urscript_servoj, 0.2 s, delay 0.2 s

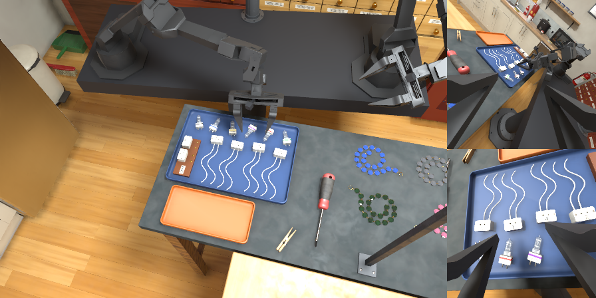R joints 70 50 42 147 -76 74, 373 65 924, 56 1 -83, 1 -100 -1, 66. L joints -15 -22 136 71 81 88, 320 343 1061, 24 -90 -37, -87 -37 33, 66. Camera 893 110 1746, -47 -13 -87, -14 99 -7
servoj([1.2144, 0.8790, 0.7363, 2.5691, -1.3255, 1.2952]) # right
rq_move(0) # right
servoj([-0.2580, -0.3760, 2.3797, 1.2311, 1.4104, 1.5307]) # left
rq_move(0) # left

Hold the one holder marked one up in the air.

servoj([1.2116, 0.8909, 0.7361, 2.5666, -1.2943, 1.3099]) # right
rq_move(58) # right
